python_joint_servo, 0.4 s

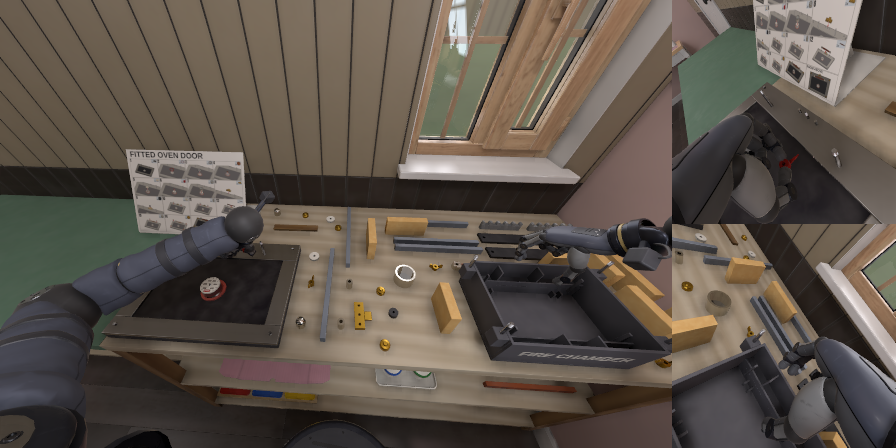R joints 53 81 -49 101 97 -61 -20, 508 -401 185, 0 0 -100, 82 57 0, 63, tips 15 8 124, 23 86 126, 6 86 125, -10 40 66, -21 39 60. L joints 49 52 -55 116 30 -114 122, 512 331 110, 19 -4 -98, -24 -97 0, 1, tips 17 -35 106, 18 -57 108, 6 -45 65, -10 -42 57, -22 -41 52. Torso joints 661. Base. Head 8 42. Camera 133 12 599, 73 11 -67, 14 -99 0
right.servo_j([0.930, 1.411, -0.852, 1.761, 1.698, -1.060, -0.345])
right.gripper.move(0.063)
right.move_thumb(0.015, 0.008, 0.124)
right.move_index(0.023, 0.086, 0.126)
right.move_middle(0.006, 0.086, 0.125)
right.move_ring(-0.010, 0.040, 0.066)
right.move_little(-0.021, 0.039, 0.060)
left.servo_j([0.852, 0.914, -0.956, 2.018, 0.532, -1.988, 2.131])
left.gripper.move(0.001)
left.move_thumb(0.017, -0.035, 0.106)
left.move_index(0.018, -0.057, 0.108)
left.move_middle(0.006, -0.045, 0.065)
left.move_ring(-0.010, -0.042, 0.057)
left.move_little(-0.022, -0.041, 0.052)
torso.move(0.661)
base.move(0.000, 0.000, 0.000)
head.move(0.144, 0.735)

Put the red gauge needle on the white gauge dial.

right.servo_j([0.929, 1.410, -0.853, 1.760, 1.697, -1.059, -0.345])
right.move_thumb(0.015, 0.007, 0.124)
left.servo_j([0.676, 1.213, -0.909, 2.186, 0.603, -1.829, 2.224])
left.gripper.move(0.000)
left.move_thumb(0.018, -0.038, 0.105)
left.move_index(0.019, -0.054, 0.106)
left.move_middle(0.006, -0.044, 0.065)
left.move_little(-0.021, -0.041, 0.053)
